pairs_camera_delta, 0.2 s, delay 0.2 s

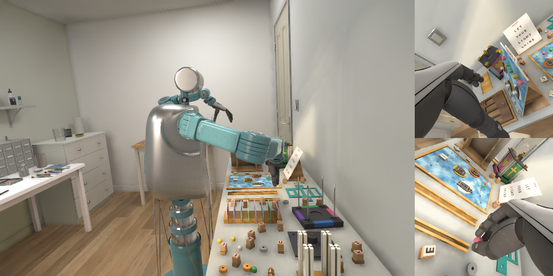R 311 206 1121, 7 99 15, 33 -17 93, 10, tips 15 33 124, 21 58 126, 4 57 126. L 103 -112 1650, 8 98 17, -100 9 -2, 96, tips 15 12 123, 21 -106 124, 4 -106 125. Base. Camera 507, -8 -98 -17

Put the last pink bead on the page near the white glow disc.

R: position x=+21 y=+7 z=+96 rotation rx=+0.7 ry=+10.3 rz=+1.5 grip=-10 thumb thumb_x=+2 thumb_y=+5 thumb_z=-1 index index_x=+0 index_y=-3 index_z=-1 middle middle_x=+0 middle_y=-2 middle_z=-1 | L: position x=+0 y=+0 z=+0
